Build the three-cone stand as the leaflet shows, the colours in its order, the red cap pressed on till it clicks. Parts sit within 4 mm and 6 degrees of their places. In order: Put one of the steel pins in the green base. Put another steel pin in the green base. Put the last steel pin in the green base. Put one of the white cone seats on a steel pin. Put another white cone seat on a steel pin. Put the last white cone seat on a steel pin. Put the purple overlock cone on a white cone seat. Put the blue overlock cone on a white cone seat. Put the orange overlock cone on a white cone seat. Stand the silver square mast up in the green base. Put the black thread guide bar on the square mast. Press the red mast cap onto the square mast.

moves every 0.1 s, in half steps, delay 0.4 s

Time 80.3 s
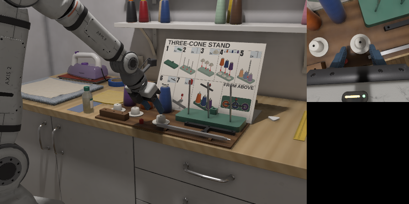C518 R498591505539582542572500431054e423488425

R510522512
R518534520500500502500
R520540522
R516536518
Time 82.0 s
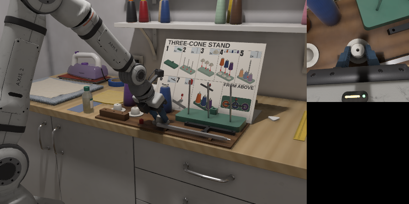C518 R504601508539582541572500430035e432492433

R520448488500502500500
R538436480
R556428472500504500500
R564424468500506500500
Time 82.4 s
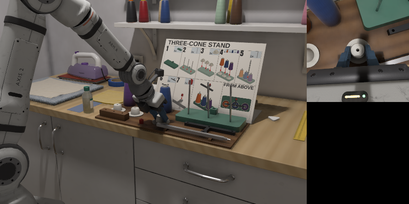C518 R504600508539582541572500430034e431491433

R566422466500506500500
R568422466500506500500
R570424468
R572426470500506498500
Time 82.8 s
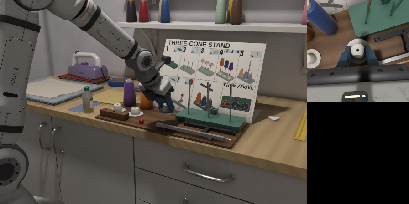C518 R510589505540582541571500430034e429490427

R578432472500506498500
R582438476500506500500
R592454486500506500500
R598472496500506498500
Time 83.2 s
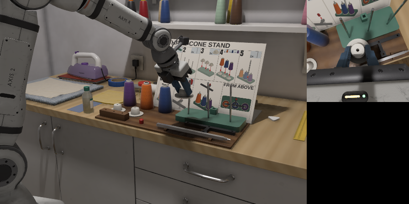C518 R524573498541582539568501427034e431489424

R596494506500506498500
R584508512500506498500
R558514512
R534514508
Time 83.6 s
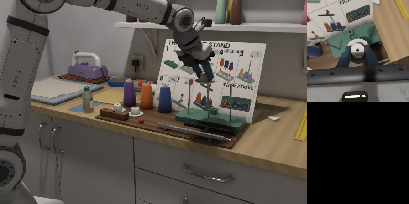C518 R543558493543583537565501424034e439492425

R514508502
hold
hold
hold
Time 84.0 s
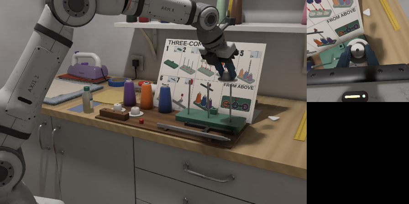C518 R560559495544583535562500421033e452499431

hold
R500500500
hold
R502502502
R502506502
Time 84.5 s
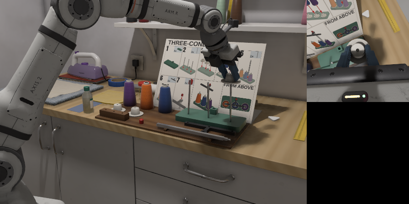C518 R562560495545582535562500421034e454500431

R502510500
R500510500
R500510500
R498512500
R500512500
R500510500
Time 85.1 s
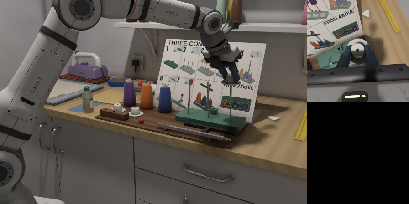C518 R563562495545582535562500421034e454501432

R500510500
hold
hold
hold
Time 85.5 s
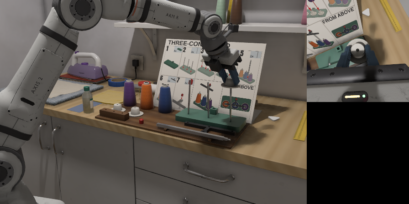C518 R563564495545582535562500421033e454501432

R504512500
R508528500
R510546500
R508554498
R504558498
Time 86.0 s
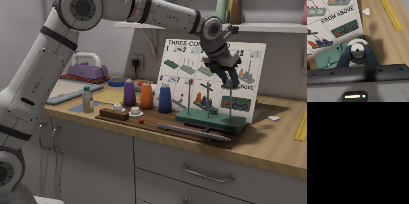C518 R563565495545582535562500421034e455501432

R500564500
R500566500
R500564500
R500558500
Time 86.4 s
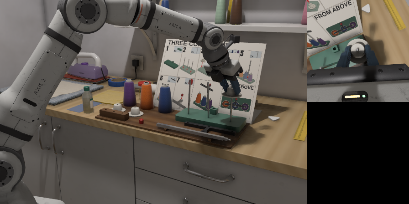C518 R564572495545582535562500421033e457503433

R500552500
R498538500
R500524498
R500512500
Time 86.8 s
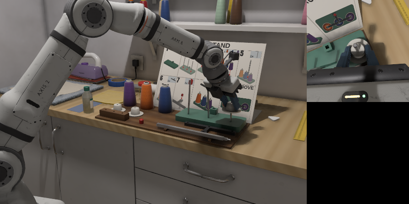C518 R564585495545582535562500421033e460505434

R500504500
hold
hold
hold
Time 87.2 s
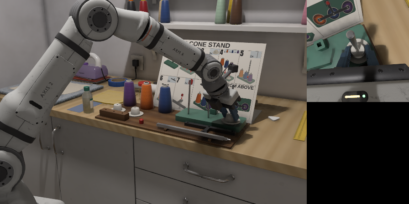C518 R564596495545582535562500421033e463507436

R500500500500500500513
hold
hold
hold
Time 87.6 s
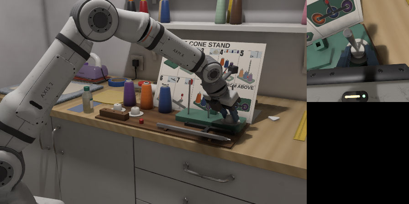C518 R564596495545582535562500421033e463508436

hold
hold
R496492496
R490480492
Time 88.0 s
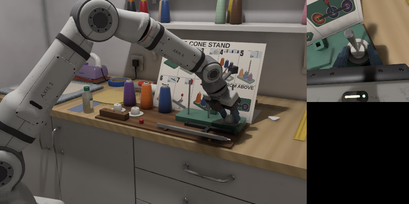C518 R564596495545582535562500421047e463508436

R476464484500500500507
R458452478
R438446478500496500500
R420450484500492500500
R408464498500490500500
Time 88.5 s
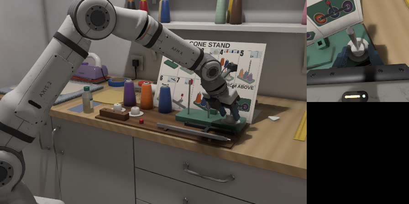C518 R563594494545582535562500421046e462506435

R402480516500490500500
R400496532500488502500
R402504542500488502500
R404510546500488500500
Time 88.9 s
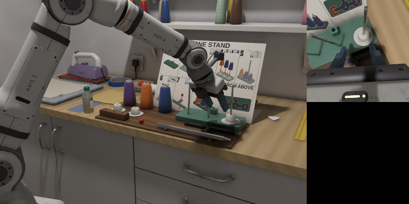C518 R551584490544582537564500423053e450498429

R406512548500486500500
R406514550500486502500
R408514552500488502500
R406516552500488500500
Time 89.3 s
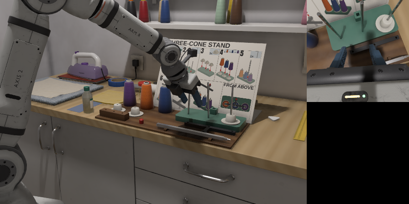C518 R528582497541582540570500429053e437492427

R408516552500486500500
R408516550500486500500
R408516550500488502500
R410514548500488502500
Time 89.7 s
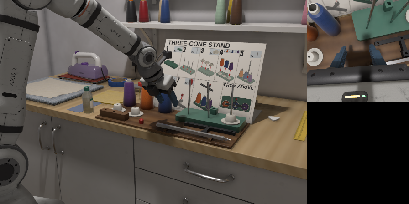C518 R508585508537582544577500436053e429489427

R418512544500488500500
R434510536500490500500
R454508526
R474504516500496502500
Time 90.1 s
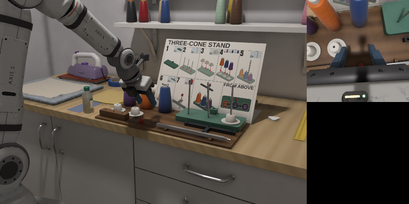C518 R489589518533582547582500443053e423489428

hold
hold
hold
R504512506
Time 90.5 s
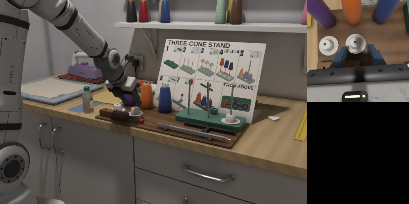C518 R477591525530582549585500448053e420489430

R508524514
R512536522
R512540524
R512536520502500500500
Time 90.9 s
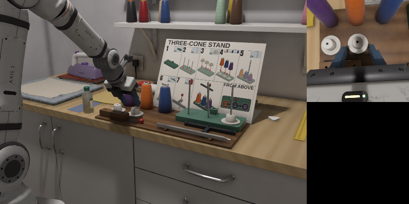C518 R476591526529582549586500449053e420489431

R510526516
R506512508
hold
hold
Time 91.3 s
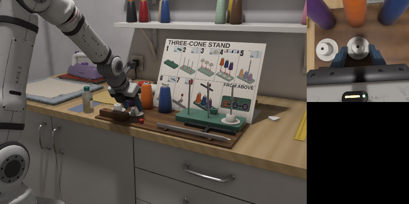C518 R478599530529582549586500449053e424491437

R500500498500500500460
R500500500500500500460
R500500500500500500460
R500498500500500500460
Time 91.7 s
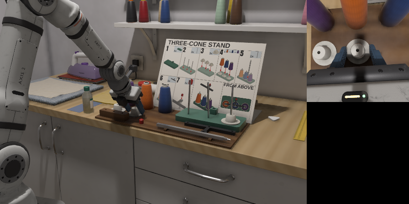C518 R479601532529582549586501449053e426493441

hold
hold
R500498500
R500484498
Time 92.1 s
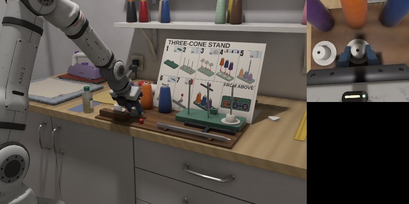C518 R479601531529582550586501449035e426493441

R504468496
R520452484500504500500
R540444474500506500500
R554436464500510500500
R562432458500512500500
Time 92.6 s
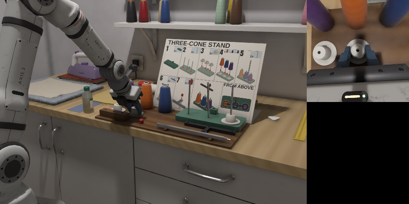C518 R480600531529582549586501449034e426492440

R566430456500512500500
R568432454500512500500
R570434454498514500500
R570432456498514498500
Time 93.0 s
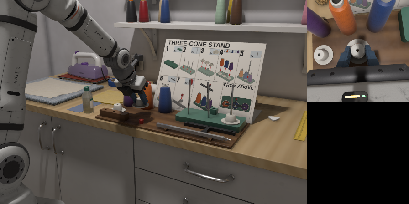C518 R487589527531582548584501445034e424490433

R572436458500514498500
R574440460500514500500
R580444462500514500500
R586452466500514500500
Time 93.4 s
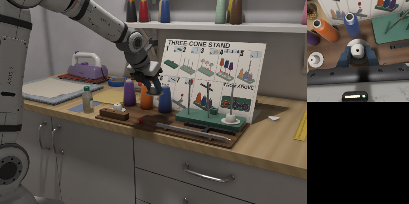C518 R499576518534582546579501439034e424488427

R594468474500514500500
R600484484500514498500
R594500494500514498500
R582508500500512498500
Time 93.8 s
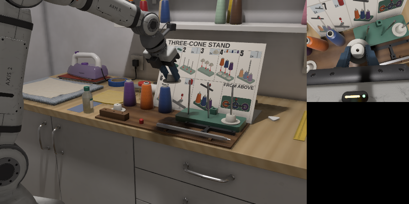C518 R517561509539582541572501430034e426488425

R558512502500508498500
R534516502
R512510500500502500500
hold
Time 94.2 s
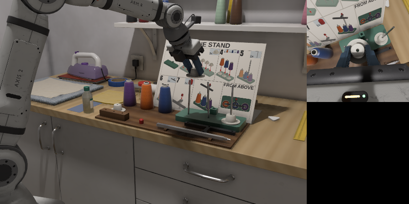C518 R537558505543582537564501424034e437492429

hold
hold
R500498500
hold
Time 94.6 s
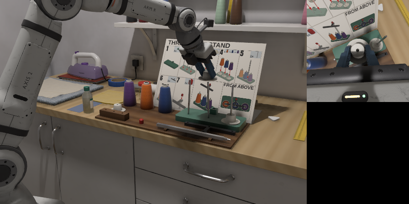C518 R545560505545582535561500421034e443495432

R502500502502500498500
R502502502
R502504502
R500504500
R500506500
R500508500
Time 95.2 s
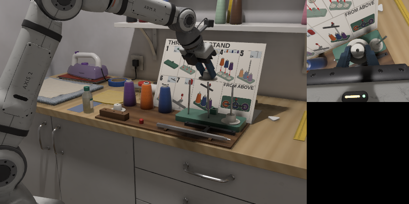C518 R545560505546582536561500421034e443495432

R500510500
R500510500
R500510500
R500510500
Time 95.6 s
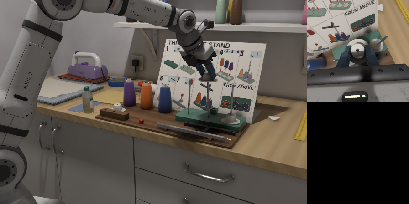C518 R545561505546581536561500421034e443495432

R500510500
R500508500
hold
R500502498
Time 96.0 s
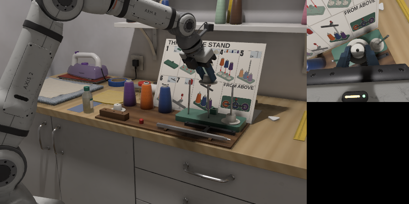C518 R546564506546582536561500421034e444496433

hold
hold
R504512502
R508528502
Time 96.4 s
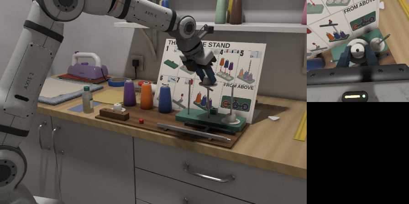C518 R546565506546581536561500421034e444496433

R510544502
R508554500
R504560500
R502564500
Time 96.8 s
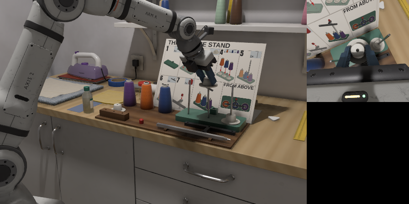C518 R546566506546581536561500421034e444496433

R500566500
R500564500
R500558500
R500550500
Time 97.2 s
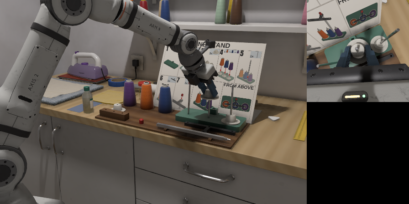C518 R547577506545582536561500421034e448498435

R500538498
R500526498
hold
R500502500
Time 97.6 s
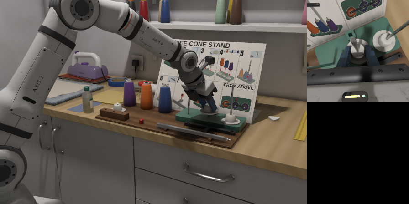C518 R547592506546581536561500421034e451501437

hold
hold
R500500500500500498513
hold
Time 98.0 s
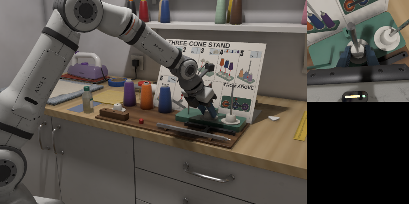C518 R547596506545582536561501421034e453502439

R500500500500500500500
hold
R496492496
R490482492
R474468484500500500507
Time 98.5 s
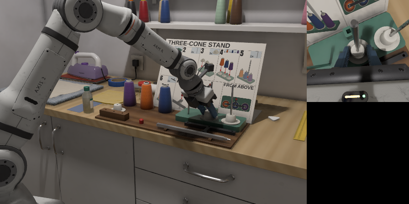C518 R547596506546581536561500421044e453502439

R456458478500498500500
R434456478500494500500
R416466484500490500500
R404482500500486500500
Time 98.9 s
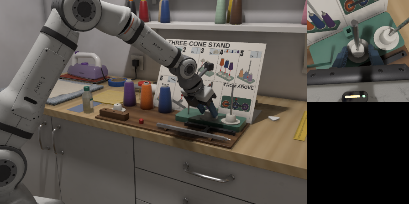C518 R546595505546581536561500421047e452501438

R400494520500484502500
R400500534498482502500
R402504544498482500500
R404506548500482500500
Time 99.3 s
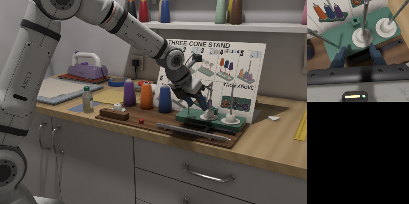C518 R536587501545581537564500423054e441494431

R406508550500482502500
R406508550500482502500
R406508550500482500500
R406510550500482500500
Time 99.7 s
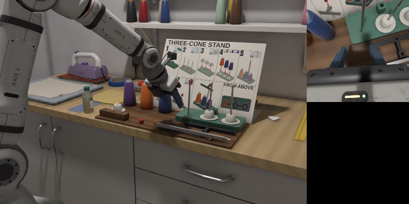C518 R513586507540581542573499432054e430490428

R406510552500482502500
R406508552500482502500
R408508552500482500500
R412508548500482500500
